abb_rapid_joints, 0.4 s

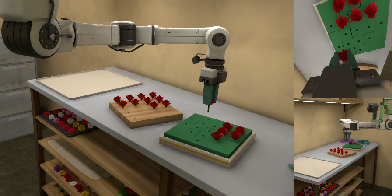R joints -19 84 85 67 -83 -93 38, 891 -178 125, -1 0 -100, -100 -7 1, 28. Torso joints 333. Base. Camera 9 -755 484, 66 67 -33, 73 -69 4
MoveAbsJ [-18.7,84.1,84.7,67.0,-82.8,-93.0,37.9], vmax, fine, tool0;
g_MoveTo 28.3;
Set_torso [332.8];
Set_base [0.0,0.0,0.0];

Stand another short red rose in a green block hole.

MoveAbsJ [-4.6,83.7,82.7,48.7,-80.3,-91.2,36.5], vmax, fine, tool0;
g_MoveTo 27.1;
